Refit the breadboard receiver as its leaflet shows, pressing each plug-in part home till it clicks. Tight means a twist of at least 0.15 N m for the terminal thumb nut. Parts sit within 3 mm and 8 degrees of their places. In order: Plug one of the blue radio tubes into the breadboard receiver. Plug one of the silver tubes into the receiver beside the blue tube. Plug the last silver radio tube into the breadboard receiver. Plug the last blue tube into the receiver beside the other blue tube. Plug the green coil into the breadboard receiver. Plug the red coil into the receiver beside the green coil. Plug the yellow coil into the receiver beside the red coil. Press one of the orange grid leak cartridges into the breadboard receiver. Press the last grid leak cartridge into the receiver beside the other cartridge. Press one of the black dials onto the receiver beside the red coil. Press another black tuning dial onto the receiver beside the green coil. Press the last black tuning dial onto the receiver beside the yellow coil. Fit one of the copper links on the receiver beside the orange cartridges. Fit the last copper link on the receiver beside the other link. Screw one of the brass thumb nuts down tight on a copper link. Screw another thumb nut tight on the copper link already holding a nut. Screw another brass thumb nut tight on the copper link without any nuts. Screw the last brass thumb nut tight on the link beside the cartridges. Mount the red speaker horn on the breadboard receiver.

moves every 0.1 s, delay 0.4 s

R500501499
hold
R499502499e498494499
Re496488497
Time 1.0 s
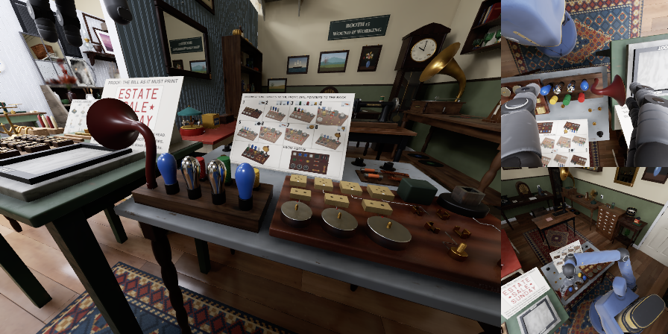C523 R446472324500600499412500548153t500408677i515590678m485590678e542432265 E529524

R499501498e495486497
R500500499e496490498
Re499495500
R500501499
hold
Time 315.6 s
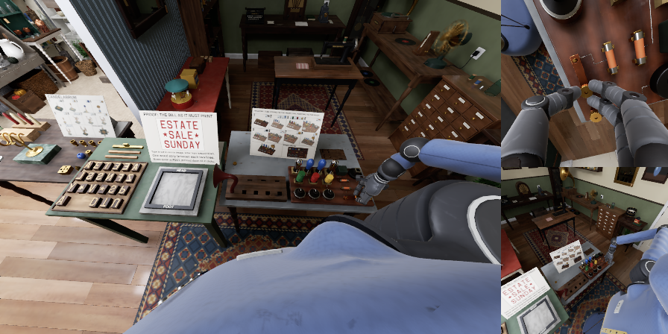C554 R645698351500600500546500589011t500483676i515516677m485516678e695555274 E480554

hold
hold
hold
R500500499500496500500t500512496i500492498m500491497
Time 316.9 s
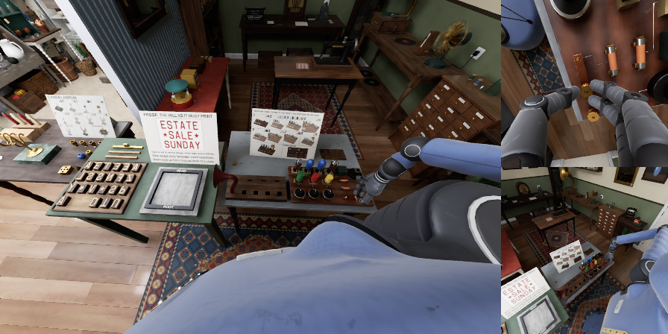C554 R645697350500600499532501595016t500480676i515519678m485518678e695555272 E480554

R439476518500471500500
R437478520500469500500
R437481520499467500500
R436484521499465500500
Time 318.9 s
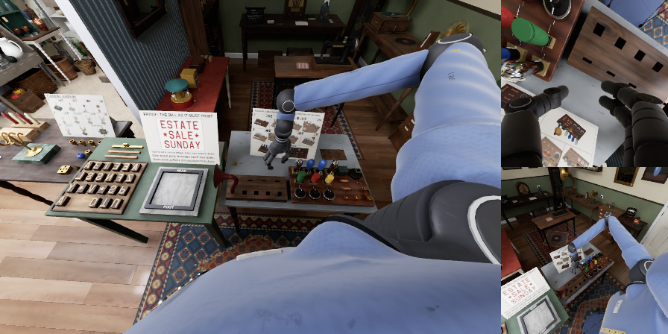C554 R535679390500600499410500456055t500460676i515538678m485538678e631548377 E480554

R439516524501468501500
R442518522501471500500
R450521519501476500500e443508511
R460524514501481501500e454508507
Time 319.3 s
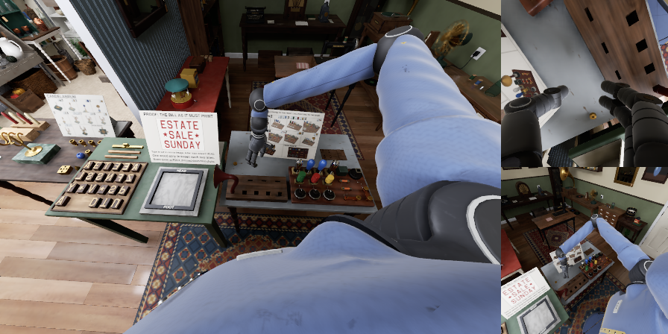C554 R509684401500600499445499416055t500460676i515538678m485538678e604548391 E480554

R476526508501487501500
R490526503501492501500
R498520501
R500514499
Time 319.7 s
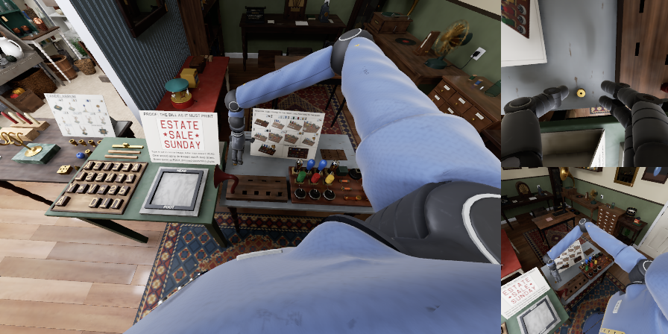C554 R485692410501600498485499401055t500460676i515538678m485538678e577552397 E480554

R500508498
R500503499501500500500
R500501499
hold
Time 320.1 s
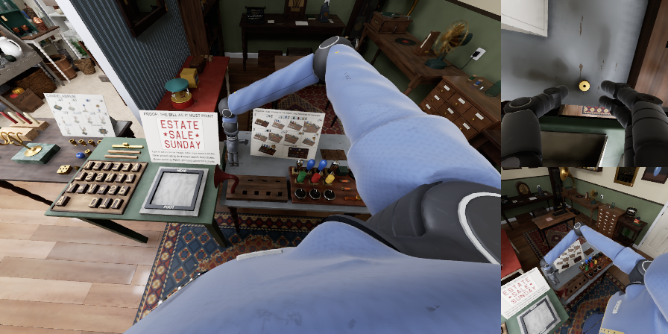C554 R479701413500600499499499400055t500460676i515538678m485538678e568557398 E480554

hold
hold
hold
hold
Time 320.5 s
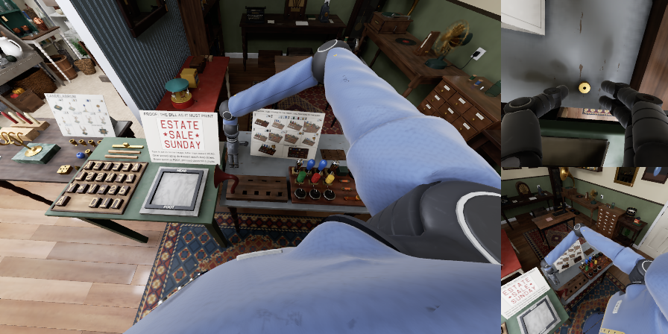C554 R478704413500600499499499400055t500460676i515538678m485538678e568558398 E480554

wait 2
R499501499t500505500i500496500m500495500
R498503500
R498505501t500505500i500496500
R499505500t500505500i500496500m500496500
R499505499t500505500i500496500m500496500
R500506499t500505500i500496500m500496500
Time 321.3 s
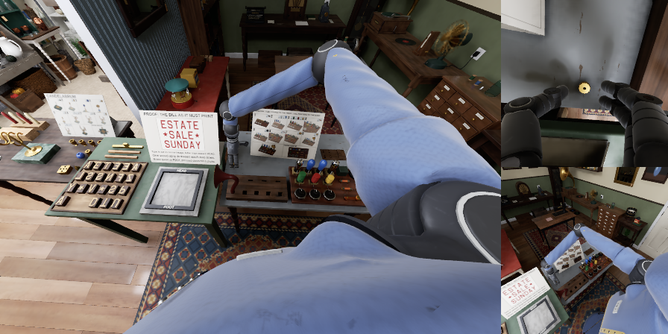C554 R478704413500600500499500400054t500461676i515538678m485538678e568558398 E480554

R500506499t500505500i500496500m500496500
R500506499t500505500i500496500m500496500
R499505499t500505500i500496500m500496500
R499505499t500505500i500496500m500496500
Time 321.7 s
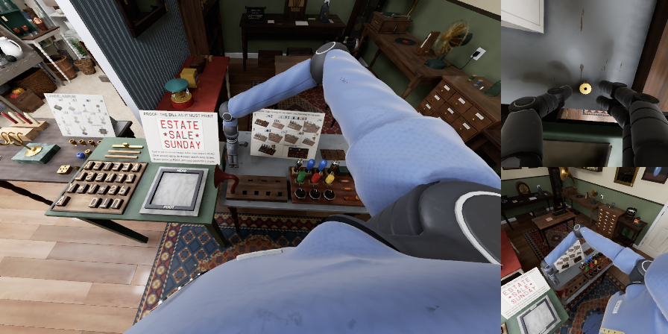C554 R478706413500600499499499400042t500468676i515532678m485532678e567560398 E480554

R499505499t500505500i500496500m500496500
R500506499t500505500i500496500m500496500
R500506499t500505500i500496500m500496500
R499505499t500505500i500496500m500496500
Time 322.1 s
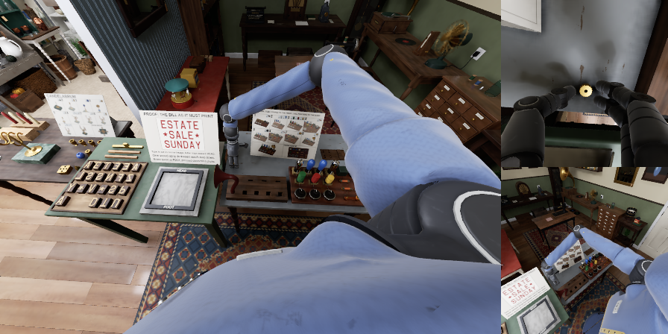C554 R478708413500600499499499400032t500474676i515528678m485527678e566561398 E480554

R499500498t500504500i500496500m500496500
Rt500504500i500496500m500496500
Rt500505500i500496500m500496500
Rt500499500i500500501m500501500
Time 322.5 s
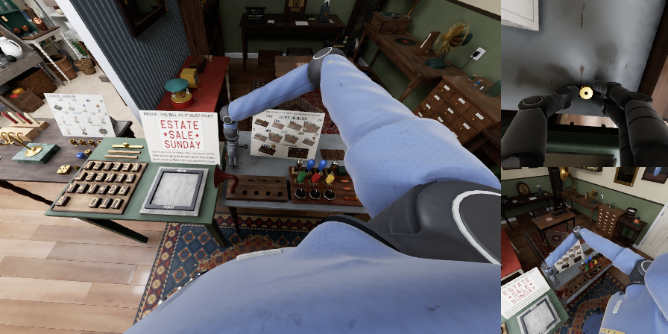C554 R478710413500600500499500400021t500479676i515523678m485523678e566563398 E480554

Rt500502499i500499500m500499500
Ri500499499m500498499
Rt500505498i500497499m500496499
Rt500509497i500494498m500493498
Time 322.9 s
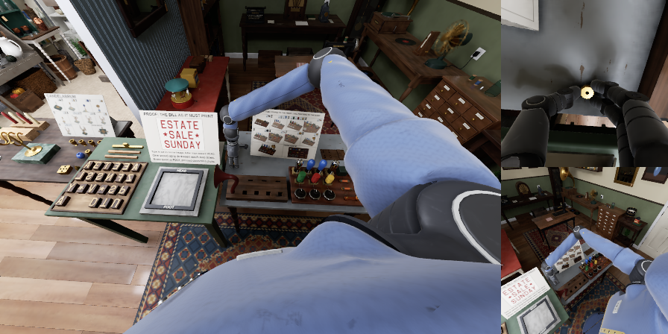C554 R478710413500600500499500400015t500483677i515520678m485519678e566563397 E480554

Ri500494498
Rt500509497i500493498m500493498
Rm500492498
hold
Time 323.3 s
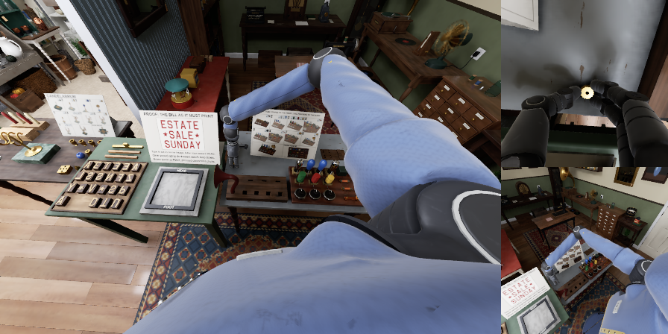C554 R478710413500600500499500400014t500483676i515520678m485519678e566563397 E480554

hold
R501494498
R504488497500499500500
R516485494500495500500
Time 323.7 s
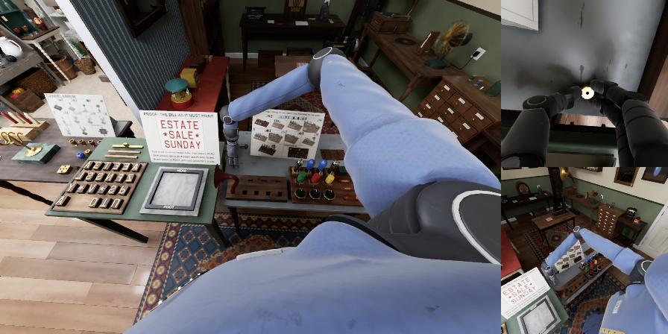C554 R478710413500600499499499400012t500484676i515519678m485519678e566563397 E480554

R531486489500491500500
R546484483500486500500
R555480480500482500500e552476492
R558477478500479500500e554472489
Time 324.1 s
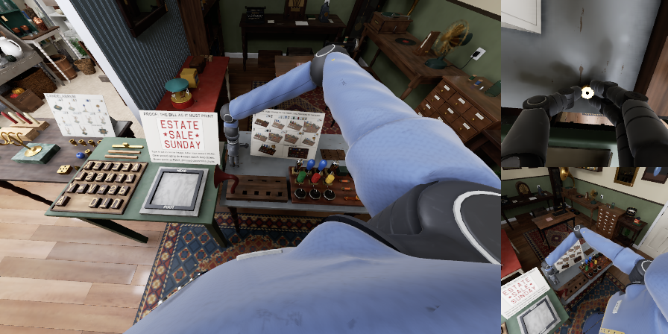C554 R479707412500600500500500400012t500484676i515519678m485518678e568561397 E480554

R558476477499477500500
R558475477499475499500
R557475477499474499500
R556474476499474499500e556476475
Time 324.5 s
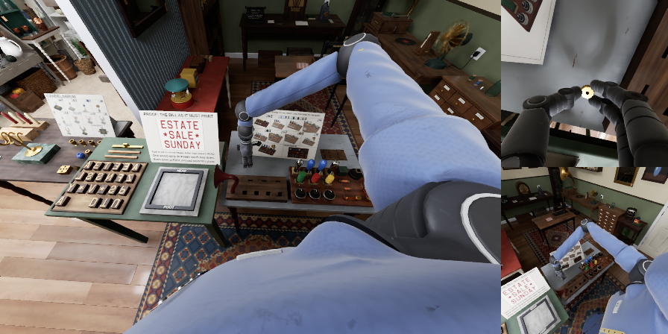C554 R499700406500600500522500402012t500484676i515519678m485518678e585554395 E480554

R556474475499473499500e557477471
R556475473499473499500e559482466
R556476472499472499500e561486461
R557479471499472499500e559490457
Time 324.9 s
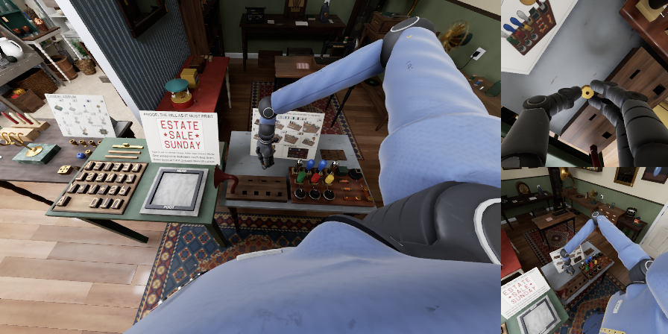C554 R524689397499600500556501417012t500484676i515519678m485518678e610543388 E480554

R556483471499473499500e560495452
R555489472499474499500e559503448
R553492473499476499500e556509445
R549496474500478499500e551513444
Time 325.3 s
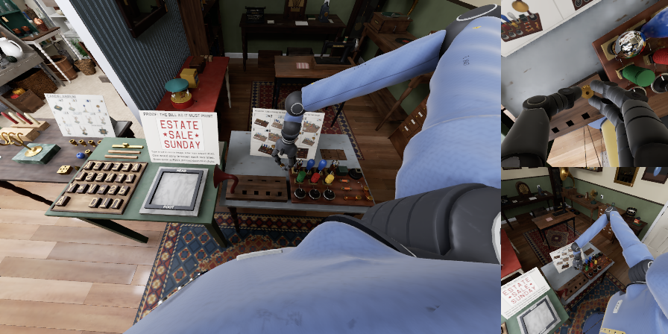C554 R548678387499600500584501446012t500484676i515519678m485518678e635535374 E480554

R547499475500480499500e547519442
R546502477500481499500
R543504479499483499500
R541505480500484499500
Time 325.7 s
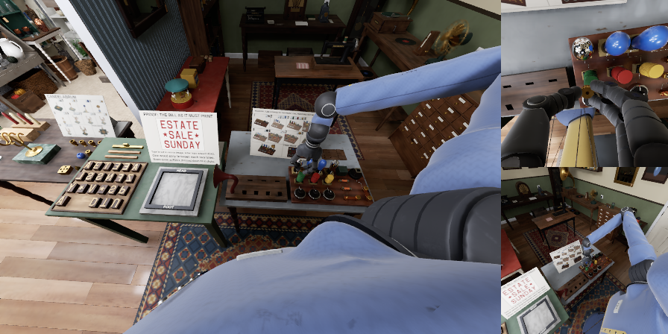C554 R571673376499600500598501480012t500484676i515519678m485518678e660536353 E480554

R540506481500485499500
R542507480500486499500e525528438
R543508480500487499500e521522438
R547511479500489499500e518520435
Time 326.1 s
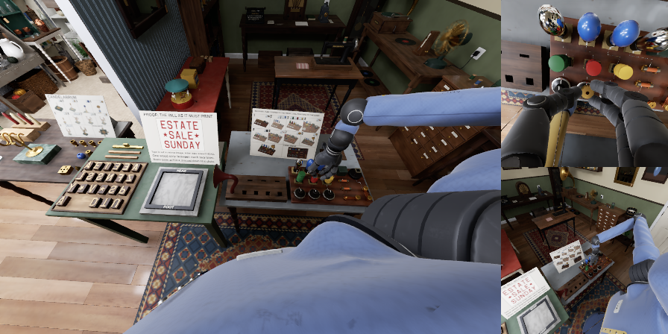C554 R590674367499600500600501508012t500484676i515519678m485518678e678546328 E480554

R549514478500493499500e515521433
R546518479e511514441
R539520482e508499457
R529521487e505487477
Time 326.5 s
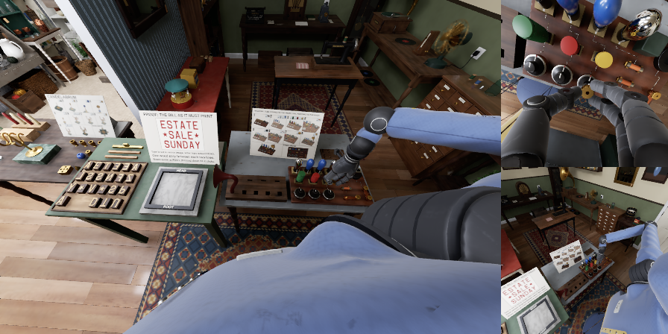C554 R608677359499600500596501528012t500484676i515519678m485518678e689557302 E480554

R516522494e502483498
R506521497e500487507
R501516499e499490510
R499510499e500491507
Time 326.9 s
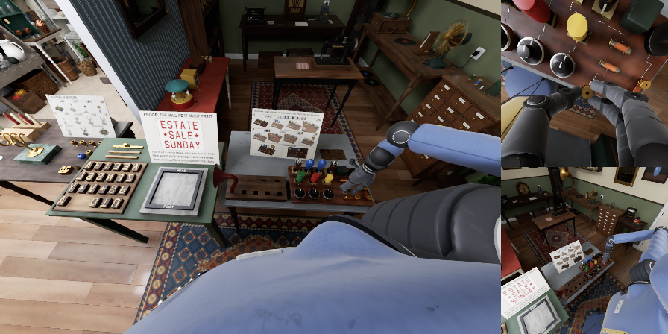C554 R627684352500600500595501532012t500484676i515519678m485518678e694562279 E480554

R499505499e501493503
R499502499e500495502
Re500494502
R499501499
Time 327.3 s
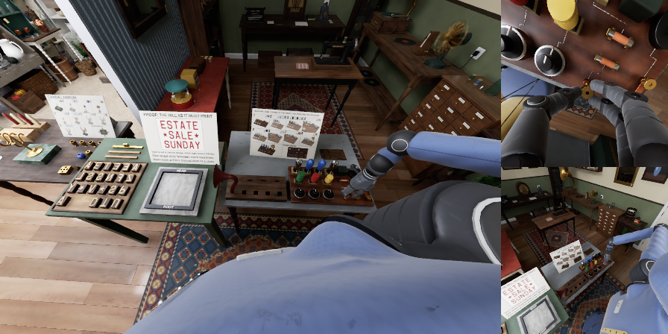C554 R630692351500600499595500532012t500484676i515519678m485518678e694556281 E480554

hold
hold
hold
hold
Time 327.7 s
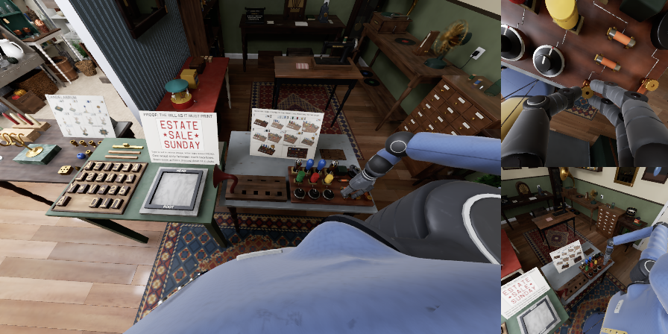C554 R630693351500600500595500532012t500484676i515519678m485518678e694553284 E480554

R500502499
R499504500
R499505500
R499505500
R500504499
R499504499
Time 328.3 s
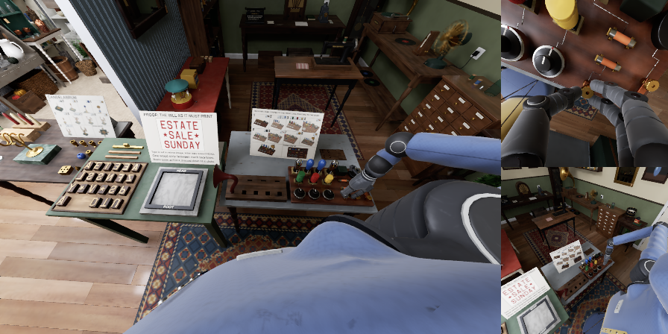C554 R630694351500600500595500531012t500484676i515519678m485518678e694553284 E480554

R499504499
R499505499
R499505499
R499505499
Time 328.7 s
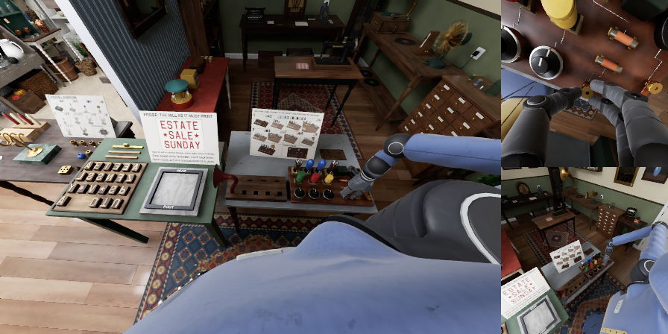C554 R630696351500600499595500531012t500484676i515519678m485518678e694553286 E480554

R499504499
R499500499
hold
hold
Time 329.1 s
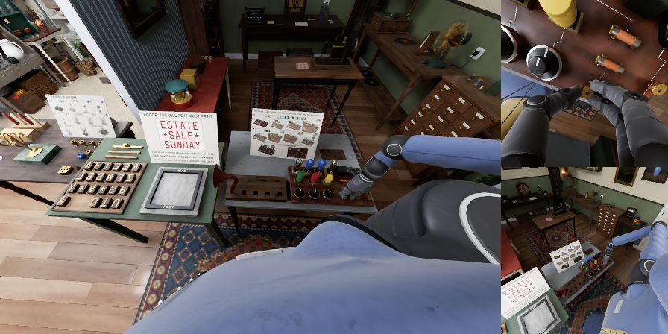C554 R630698351500600499595500531012t500484676i515519678m485518678e693553287 E480554

hold
hold
R499500500500519500500
R500500501500538500500t500508497i500495498m500494498e499502499
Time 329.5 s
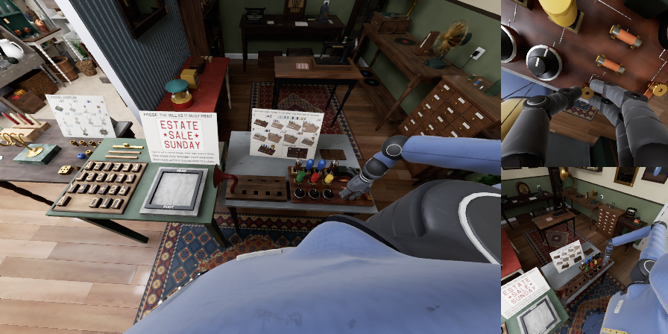C554 R630698351500600500595500532012t500484676i515519678m485518678e693553288 E480554

R500500501500546500500t500507497
R500500501500546500500m500495498e501502496
R500501500500547500500i500496499
R501500500500546500500e501503494
R501500500500546499500t500506498
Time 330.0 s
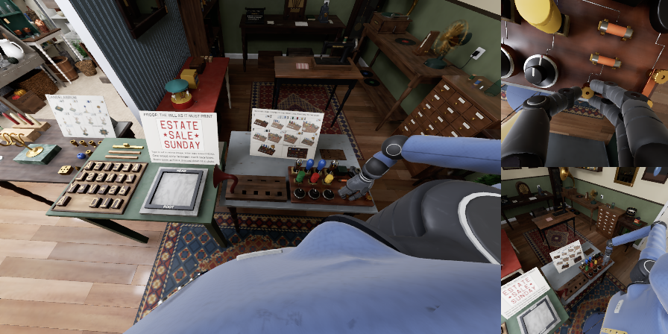C554 R630698352500600499600500505012t500484676i515518678m485518678e693553288 E480554

R501500500500546499500e501504495
R501500499500546500500
R502500499501547500500e501502492
R502500498500547499500e501502495
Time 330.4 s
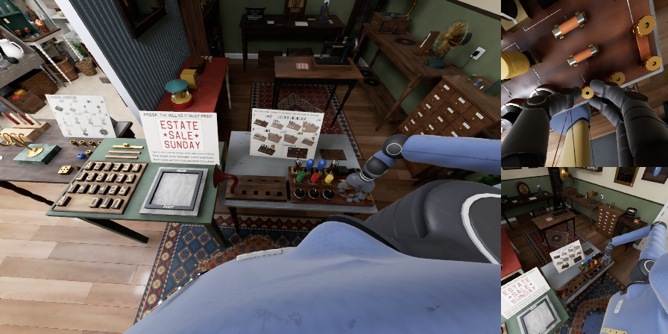C554 R630698352499600499581500441012t500484676i515519678m485519678e693554287 E480554

R501500498500546500500
R501500498500546500500e501503493
R501500498500547500500e501505492
R501500497500547500500i500497499m500496499
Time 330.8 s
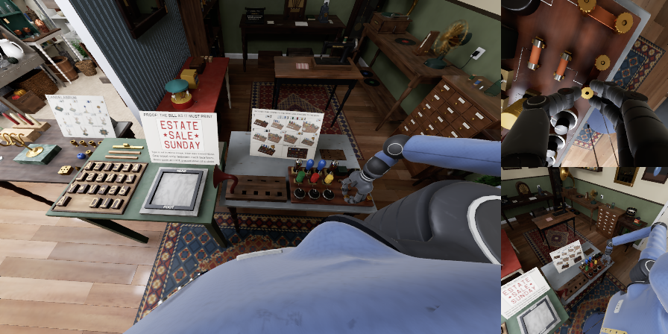C554 R631698353499600500525500403012t500484676i515518678m485518678e694555285 E480554

R500500497500547500500e500504494
R500500497500546499500
R500500497500546500500e500504494
R499500497500546500500e500507493
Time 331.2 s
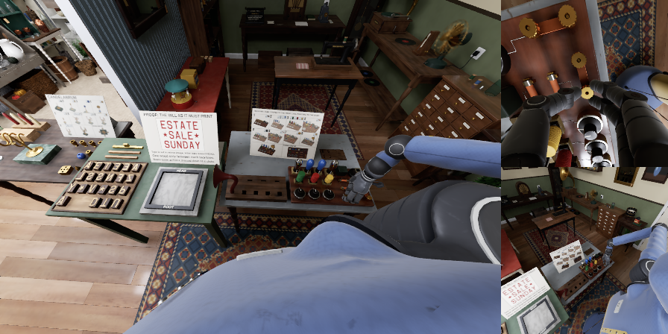C554 R632698353499600500458500409012t500484677i515518678m485518678e694556283 E480554

R499500497500547500500
R499501497500546500500e500505495
R499500497500546500500
R498500497500547500500e500505495
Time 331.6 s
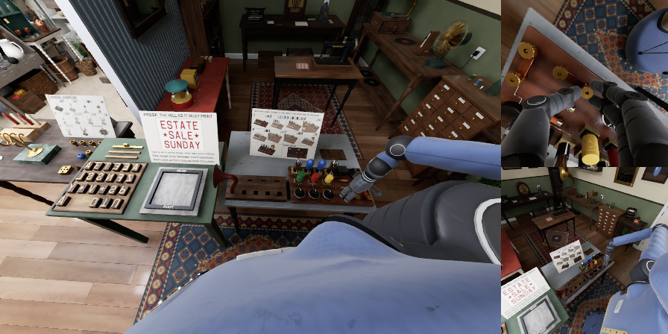C554 R632698352500600501410500457012t500484677i515518678m485519678e694557281 E480554

R498501497500547500500
R498500498500546500500e500506495
R497500498500546500500
R497500498500547500500e500506496
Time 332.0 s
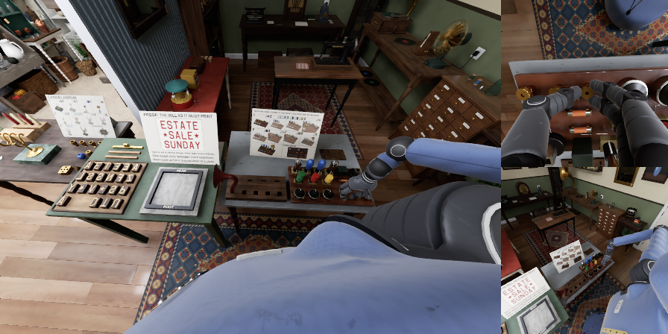C554 R632698351500600501403500523012t500484677i515518678m485518678e694559280 E480554

R497500498500547500500
R497500499500547500500e500505497
R498500499500546500500
R498500500500546500500e500505497
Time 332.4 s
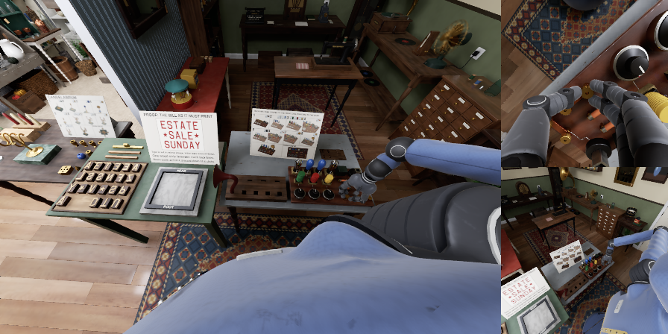C554 R632698351500600501439500580012t500484677i515518678m485519678e694561279 E480554

R498500500500546500500
R498500500500547500500e500505497
R499500500500544500500e500505496
R499500500500527500500
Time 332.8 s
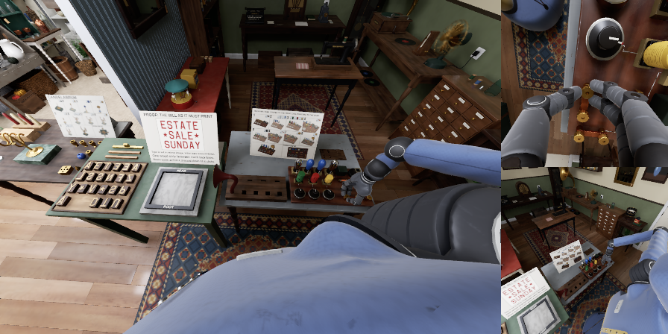C554 R631698350501600500504500600012t500484677i515518678m485519678e694562278 E480554

R500500499500510500500
R500500499
hold
Rt500505498i500497499m500497499
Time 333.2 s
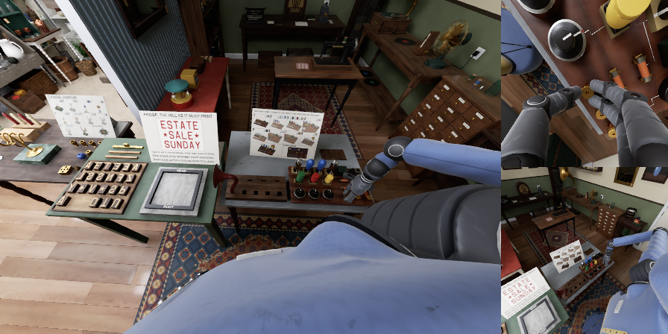C554 R630698351500600500565500576012t500484677i515518678m485519678e694564278 E480554

Rt500502500i500499500m500499500
R500499499500498500500t500499500i500501500m500501500e500496501
R501499499500489500500t500498500i500502500m500502500e500489505
R500500499500479500500t500497500i500504500m500504500
R500500499500475500500t500496500i500505500m500505500
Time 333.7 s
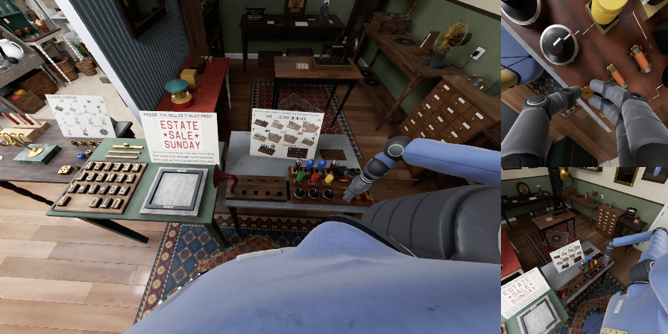C554 R630698351500600500572500570012t500484677i515519678m485519678e694564278 E480554

R500500499500472500500t500493499m500503500e501498498
R500499499501465500500t500495500i500501500
R501500499501457500500t500497500e501498495
R501500498500453500500
